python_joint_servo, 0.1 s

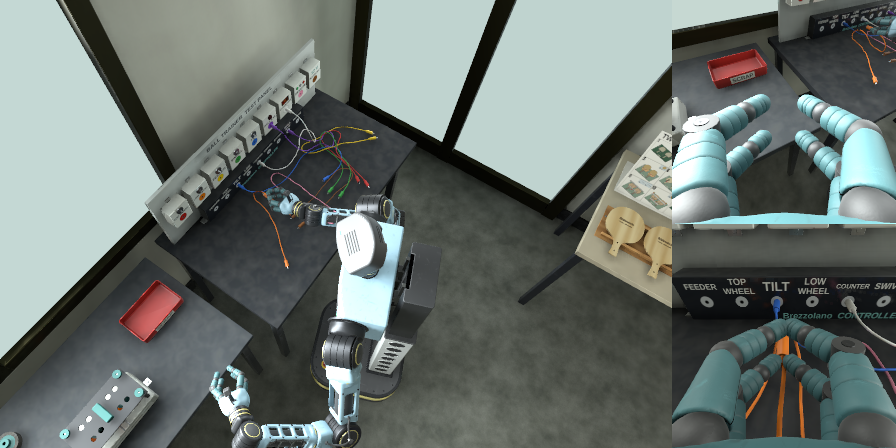R joints -25 21 1 122 -36 -37 149, 488 -367 95, 90 -35 -26, -36 -93 0, 0, tips 19 -3 130, 19 7 131, -19 6 131, -19 -10 132. L joints -19 38 48 119 104 -85 41, 402 359 254, 59 -69 -42, -76 -65 0, 22, tips 19 19 131, 19 -19 131, -19 -19 131, -19 19 131. Torso joints 663. Base. Camera 64 518 1731, 8 -45 -89, -98 -22 3
right.servo_j([-0.441, 0.371, 0.023, 2.137, -0.631, -0.649, 2.595])
right.gripper.move(0.000)
right.move_thumb(0.019, -0.003, 0.130)
right.move_index(0.019, 0.007, 0.131)
right.move_middle(-0.019, 0.006, 0.131)
right.move_ring(-0.019, -0.010, 0.132)
left.servo_j([-0.328, 0.671, 0.843, 2.079, 1.823, -1.480, 0.720])
left.gripper.move(0.022)
left.move_thumb(0.019, 0.019, 0.131)
left.move_index(0.019, -0.019, 0.131)
left.move_middle(-0.019, -0.019, 0.131)
left.move_ring(-0.019, 0.019, 0.131)
torso.move(0.663)
base.move(0.000, 0.000, 0.000)

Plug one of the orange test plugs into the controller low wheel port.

right.servo_j([-0.336, 0.456, 0.104, 1.950, -0.499, -0.551, 2.588])
right.move_thumb(0.019, 0.018, 0.117)
right.move_index(0.019, -0.026, 0.108)
right.move_middle(-0.019, -0.025, 0.109)
right.move_ring(-0.019, 0.025, 0.108)
left.move_index(0.019, -0.020, 0.131)
left.move_ring(-0.019, 0.020, 0.131)
